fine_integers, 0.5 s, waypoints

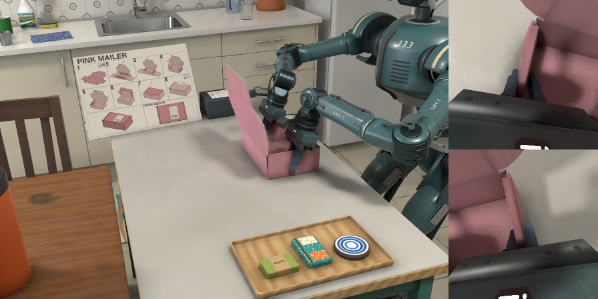R 502 -128 823, 39 0 -92, 1 -100 1, 9. L 492 106 833, 30 -3 -95, 1 -100 3, 22. Base. Camera 999 1310 1515, -22 -87 -43, -96 27 -4
50212,-12796,82333,30735,195,6195,896,49168,10557,83307,30734,251,4748,2245,0,0,0

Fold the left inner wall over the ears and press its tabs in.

50242,-12749,82038,30726,175,6195,442,49148,10891,82962,30991,70,4579,1336,-5,-4,2
